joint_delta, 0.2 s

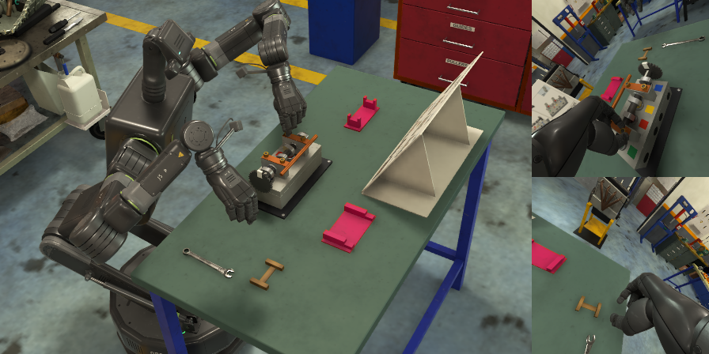R joints 156 72 -103 118 86 -105 68, 424 -368 1052, 0 0 -100, 87 -49 0, 10, tips 15 29 125, 15 65 126, 6 44 74, -10 40 66, -21 39 59. L joints 127 40 -86 116 101 -66 26, 433 37 990, 0 1 -100, -58 82 1, 0, tips 15 -37 124, 16 -59 125, 7 -44 64, -9 -41 57, -21 -41 52. Torso joints 151. Camera 797 -1372 2119, -22 71 -67, 97 23 -7

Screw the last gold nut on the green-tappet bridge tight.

R499500499500499501500500t500499500i500500500m500500500r500500500l501500499 L411488574417631463164500t500496499i501505499m500499499r499499499l500500500
